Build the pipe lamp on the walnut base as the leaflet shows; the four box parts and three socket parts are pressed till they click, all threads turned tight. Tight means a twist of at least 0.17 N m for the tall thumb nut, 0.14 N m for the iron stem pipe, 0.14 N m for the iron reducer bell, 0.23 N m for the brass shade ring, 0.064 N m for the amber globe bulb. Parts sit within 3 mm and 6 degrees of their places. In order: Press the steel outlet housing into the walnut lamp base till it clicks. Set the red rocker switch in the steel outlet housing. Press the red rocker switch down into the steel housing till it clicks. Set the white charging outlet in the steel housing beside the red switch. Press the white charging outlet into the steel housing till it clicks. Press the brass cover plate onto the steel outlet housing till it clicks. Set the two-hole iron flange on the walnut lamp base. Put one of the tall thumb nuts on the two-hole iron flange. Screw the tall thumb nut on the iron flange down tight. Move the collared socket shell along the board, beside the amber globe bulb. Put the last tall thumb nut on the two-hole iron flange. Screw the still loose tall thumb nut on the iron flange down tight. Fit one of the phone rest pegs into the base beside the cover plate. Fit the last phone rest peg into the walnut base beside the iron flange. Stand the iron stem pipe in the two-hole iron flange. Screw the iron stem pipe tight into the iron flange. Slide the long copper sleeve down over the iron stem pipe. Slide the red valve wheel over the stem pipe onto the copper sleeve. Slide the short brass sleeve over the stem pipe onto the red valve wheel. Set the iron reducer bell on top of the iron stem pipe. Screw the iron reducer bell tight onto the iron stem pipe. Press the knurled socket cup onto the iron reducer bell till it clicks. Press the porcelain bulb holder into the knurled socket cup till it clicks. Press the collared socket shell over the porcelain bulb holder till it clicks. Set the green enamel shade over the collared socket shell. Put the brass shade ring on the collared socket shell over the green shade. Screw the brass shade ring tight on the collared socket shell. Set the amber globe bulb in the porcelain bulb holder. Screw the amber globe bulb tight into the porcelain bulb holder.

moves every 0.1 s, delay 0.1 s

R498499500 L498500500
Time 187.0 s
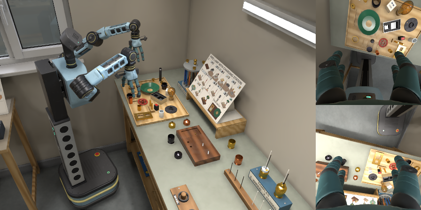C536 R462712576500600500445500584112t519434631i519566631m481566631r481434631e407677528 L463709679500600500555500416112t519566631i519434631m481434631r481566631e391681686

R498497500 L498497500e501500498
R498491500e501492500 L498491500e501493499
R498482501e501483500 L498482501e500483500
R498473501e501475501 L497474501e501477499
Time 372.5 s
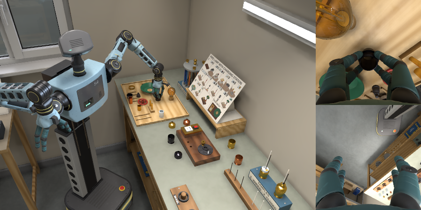C536 R396687448500600500550500586112t519434631i519566631m481566631r481434631e327652474 L502780660500600500455500411023t520520630i519480631m481480631r481520631e445675672

L500499500
L500499500
hold
hold
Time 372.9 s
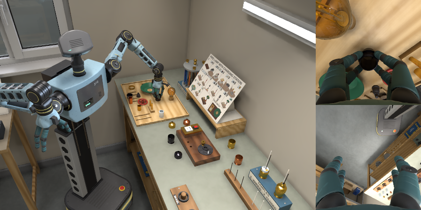C536 R396687448500600500550500586112t519434631i519566631m481566631r481434631e327652474 L502780660500600500455500411023t520520630i519480631m481480631r481520631e445675672

hold
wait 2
Lt499488496i500520492m500519492r500481492
Lt499496499i500508497m500507497r500492497
Lt499504501i500497500m500496500r500503500
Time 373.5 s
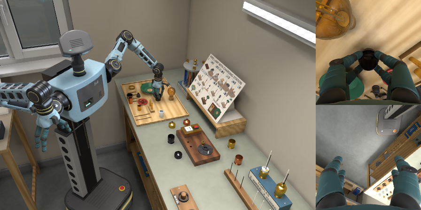C536 R396687448500600500550500586112t519434631i519566631m481566631r481434631e327652474 L502780660500600500455500411023t520520630i519480631m481480631r481520631e445675672

Lt499506501i500494500m500493500r500506500
Lt499507501i500493500m500492501r500507501
Li500494500m500495500r500505500
Lt500502500i500498500m500498500r500502500
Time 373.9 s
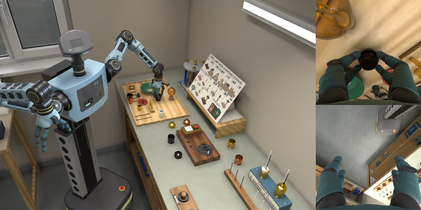C536 R396687448500600500550500586112t519434631i519566631m481566631r481434631e327652474 L502779660500600500455500411037t518527631i519474631m481474631r481527631e445675672

hold
Lt500499500r500499500
hold
L499494500
L499487500
L499475500500498500500
L499466500500495500500
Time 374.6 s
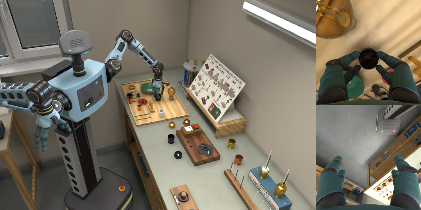C536 R396687448500600500550500586112t519434631i519566631m481566631r481434631e327652474 L502777660500600500455500411036t519526631i519474631m481474631r481526631e443673672

L501463509500484500500
L504468519500470500500
L506475529500459500500
L507481534500453500500
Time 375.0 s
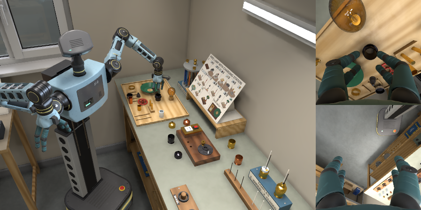C536 R395687447500600500550500586112t519434631i519566631m481566631r481434631e327652474 L502767663500600500469500405036t519526631i519474631m481474631r481526631e439670671

L507484536500452500500e498497499
L507486535500451500500e500499500
L506487533500452500500
L506488532501452500500
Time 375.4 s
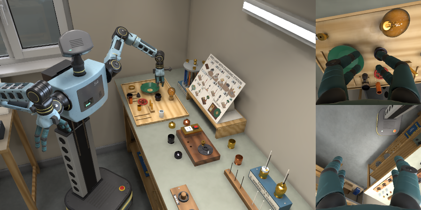C536 R396687448500600500550500586112t519434631i519566631m481566631r481434631e327652474 L505761674500600500523500403036t519526631i519474631m481474631r481526631e438668671

L506489532501452500500
L506489532501451500500
L506489531501451500500
L506488531501452500500
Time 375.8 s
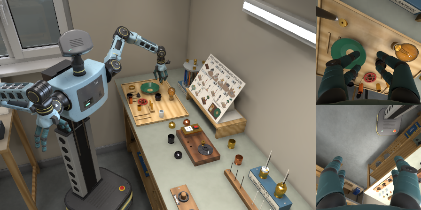C536 R396687448500600500550500586112t519434631i519566631m481566631r481434631e327652474 L507757686500600500576500435036t519526631i519474631m481474631r481526631e441668670

L506488531501452500500
L506488531501452499500
L506489532501451499500
L506489532500452499500e513508500
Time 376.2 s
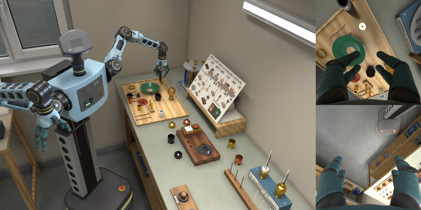C536 R396687448500600500550500586112t519434631i519566631m481566631r481434631e327652474 L509753697500600500599500485036t519526631i519474631m481474631r481526631e445668669

L506493533500452500500
L506499533500452500500
L505512528501451500500
L504524520501452500500
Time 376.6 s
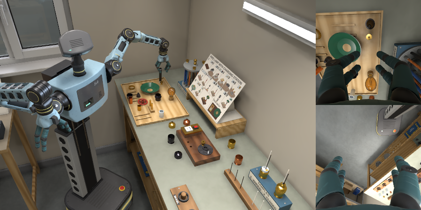C536 R396687448500600500550500586112t519434631i519566631m481566631r481434631e327653474 L511752708500600499592500540036t519526631i519474631m481474631r481526631e451672669

L502535511501458500500
L500541505501467500500
L499541501501479500500
L499537500
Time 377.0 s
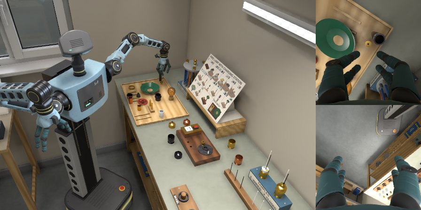C536 R396687448500600500550500586112t519434631i519566631m481566631r481434631e327653474 L512763712500600499564501577036t519526631i519474631m481474631r481526631e457679669

L499530499
L499523499
L499514499
hold
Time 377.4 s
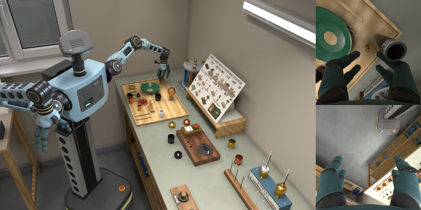C536 R396687448500600500550500586112t519434631i519566631m481566631r481434631e327653474 L512773712500600500559500581036t519526631i519474631m481474631r481526631e459683669

hold
hold
L500509500
L500518500500500499500
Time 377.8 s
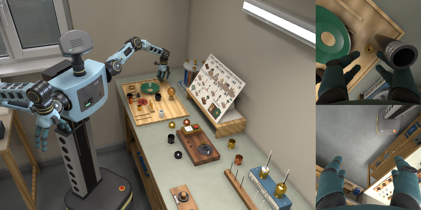C536 R396687448500600500550500586112t519434631i519566631m481566631r481434631e327653474 L512775712500600500559500580036t519526631i519474631m481474631r481526631e460684669

L500524500
L500523500
L499517500
L499511499
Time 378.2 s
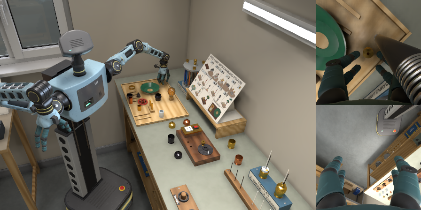C536 R396687448500600500550500586112t519434631i519566631m481566631r481434631e327653474 L513782712500600500559500580036t519526631i519474631m481474631r481526631e462688669

L499504500501500500500
hold
hold
hold
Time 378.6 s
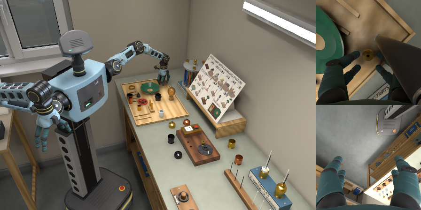C536 R396687448500600500550500586112t519434631i519566631m481566631r481434631e327653474 L513784712500600500559500580036t519526631i519474631m481474631r481526631e463690669

Lt500493500i500506500m500506500r500494500
Lt500487500i500512500m500512500r500488500
Li500512500r500488500
Lt500494500i500505500m500507500r500495500
Lt500500499i500500499m500505500r500495500
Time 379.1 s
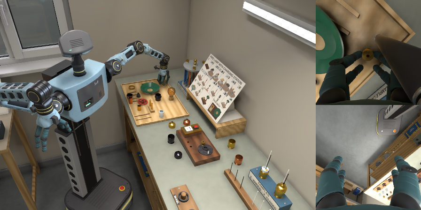C536 R396687448500600500550500586112t519434631i519566631m481566631r481434631e327653474 L513784712500600500559499580022t519518632i519480632m481482631r481517631e463690669

L499500499t500493497i500509497m500504498r500495498
Lt500487495i500519493m500513495r500486494
Lt500482493i500527489m500520490r500480490
Lt500482492i500528487r500482490
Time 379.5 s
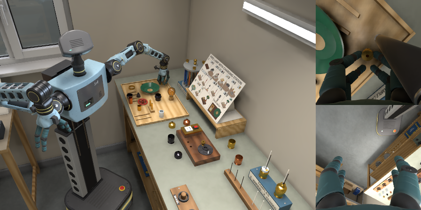C536 R396687448500600500550500586112t519434631i519566631m481566631r481434631e327653474 L513784712500600500559500580020t519516631i519480632m481489629r481510629e463690669

Li500528487r500487493
Lt500483493
hold
L499497500
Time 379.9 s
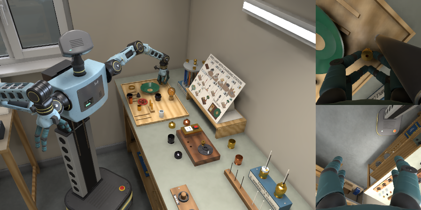C536 R396687448500600500550500586112t519434631i519566631m481566631r481434631e327653474 L513784712500600500559500580019t519515631i519480632m481494627r481505627e463690669

L499491500
L499483500
L499472499
L499462499
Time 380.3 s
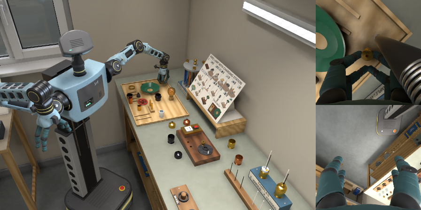C536 R396687448500600500550500586112t519434631i519566631m481566631r481434631e327653474 L513780712500600500559499580019t519515631i519480632m481494627r481505627e461687669

L499451499
L499444499e483472502
L498442499
L496445498
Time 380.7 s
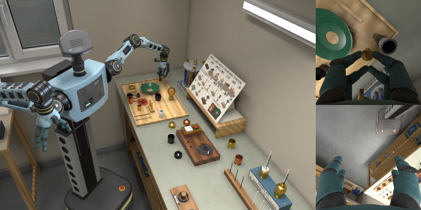C536 R396687448500600500550500586112t519434631i519566631m481566631r481434631e327652474 L513763712501600501559499580019t519515631i519480632m481494627r481505627e456678669

L492452497
L489461496
L484473494
L482484494
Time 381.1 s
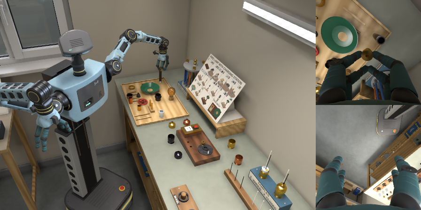C536 R396687448500600500550500586112t519434631i519566631m481566631r481434631e327652474 L510749711501600501559499580019t519515631i519480632m481494627r481505627e450669669

L485493495
hold
hold
hold
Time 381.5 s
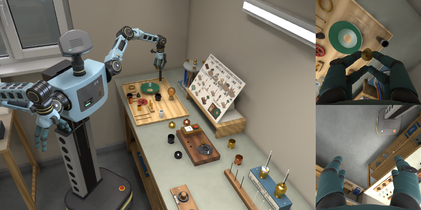C536 R395687448500600500550500586112t519434631i519566631m481566631r481434631e327652474 L506747710501600501559499580019t519515631i519480632m481494627r481505627e447666668

hold
B502498500
B509492500
B520484500
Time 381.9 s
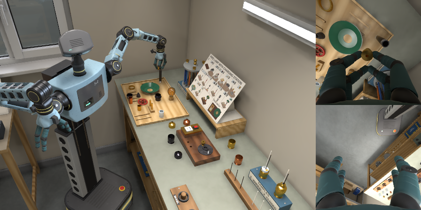C536 R396686447500600500550500586112t519434631i519566631m481566631r481434631e328652473 L506748709501600500560500580019t519515631i519480632m481494627r481505627e448666667

B530475499
B539468499
B545462499
B549459499
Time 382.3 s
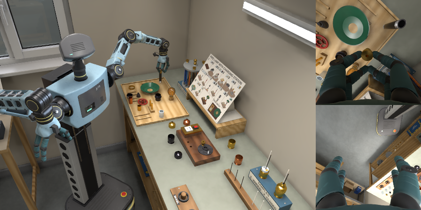C536 R401687431500600500550500586112t519434631i519566631m481566631r481434631e332652460 L512748693500600500560499580019t519515631i519480632m481494627r481505627e452666654

B550458499
B549459499
B545462499
B539467499
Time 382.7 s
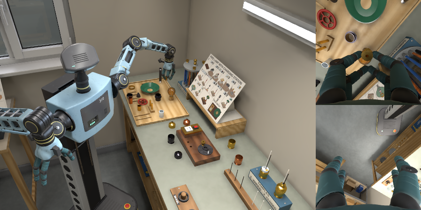C536 R410687405500600500551500586112t519434631i519566631m481566631r481434631e341652435 L522748667500600500560499580019t519515631i519480632m481494627r481505627e462666629

B532474500
B522482500
B512491500
hold
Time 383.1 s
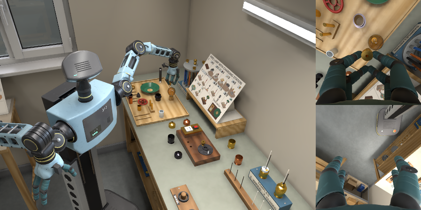C536 R416687389500600501551500586112t519434631i519566631m481566631r481434631e347652419 L528747651500600501560499580019t519515631i519480632m481494627r481505627e468666612

hold
hold
Lt500484494
hold
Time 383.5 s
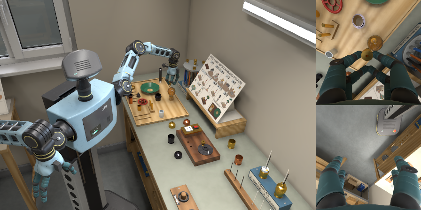C536 R415686391500600500551500586112t519434631i519566631m481566631r481434631e347652418 L527748653500600500560500580019t519515631i519480632m481494627r481505627e468666611

hold
hold
hold
hold
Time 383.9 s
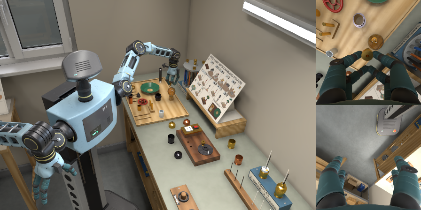C536 R416687390500600500551500586112t519434631i519566631m481566631r481434631e347652417 L528748652500600500560499580019t519515631i519480631m481494627r481505627e468666611

Le497504503
Le492509506
Le488515509
Le486519511
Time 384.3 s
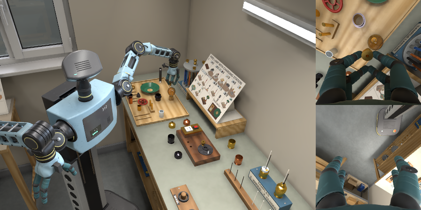C536 R416687390500600500551500586112t519434631i519566631m481566631r481434631e347652417 L528748652500600500560499580019t519515631i519480631m481494627r481505627e466669612

Le486522511
L500500498e488520509
L503501490500499500500e493512505
L507501481500497500500e497504502
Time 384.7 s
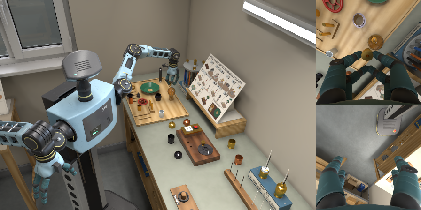C536 R416687391500600500551500586112t519434631i519566631m481566631r481434631e347652417 L528748652501600500560499580019t519515631i519480631m481494627r481505627e462675615

L511502469500495500500i500529486
L516503459500493500500
L520505447500491500500
L524507438500488500500
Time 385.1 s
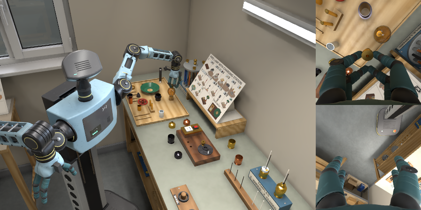C536 R416687391500600500551500586112t519434631i519566631m481566631r481434631e347652418 L533749640500600501554499584019t519516631i519481631m481494627r481505627e463673615

L526508430500486500500
L528509425499485500500e521503496
L529509423499484500500e525509496
L529509422499483500500e529516496
